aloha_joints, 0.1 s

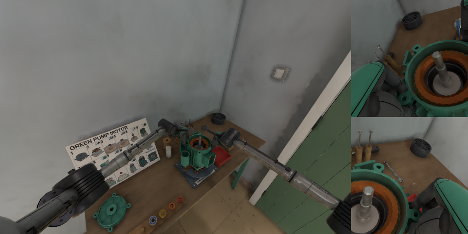R joints 49 32 -62 82 25 -59 73, 609 -133 206, 11 22 -97, 95 -30 4, 0, tips 9 42 123, 17 53 125, 6 45 63, -10 43 56, -22 42 50. L joints 48 13 -49 65 38 -52 23, 616 7 207, -2 -22 -98, -96 28 -4, 0, tips 10 -39 123, 17 -52 123, 6 -45 63, -10 -43 56, -22 -42 51. Torso joints 413. Base. Camera 98 9 732, 82 9 -56, 11 -99 0
[0.834, 0.225, -0.851, 1.130, 0.666, -0.906, 0.399, 0.00, 0.010, -0.039, 0.123, 0.017, -0.052, 0.123, 0.006, -0.045, 0.063, -0.010, -0.043, 0.056, -0.022, -0.042, 0.051, 0.861, 0.564, -1.079, 1.425, 0.434, -1.026, 1.274, 0.00, 0.009, 0.042, 0.123, 0.017, 0.053, 0.125, 0.006, 0.045, 0.063, -0.010, 0.043, 0.056, -0.022, 0.042, 0.050, 0.413, 0.000, 0.000, 0.000]

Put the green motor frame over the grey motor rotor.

[0.831, 0.225, -0.853, 1.159, 0.656, -0.903, 0.414, 0.00, 0.019, -0.066, 0.110, 0.022, -0.028, 0.111, 0.006, -0.045, 0.063, -0.011, -0.043, 0.056, -0.021, -0.042, 0.051, 0.873, 0.569, -1.099, 1.449, 0.431, -1.024, 1.296, 0.00, 0.019, 0.069, 0.110, 0.022, 0.026, 0.111, 0.006, 0.045, 0.063, -0.010, 0.043, 0.056, -0.022, 0.042, 0.050, 0.415, 0.000, 0.000, 0.000]
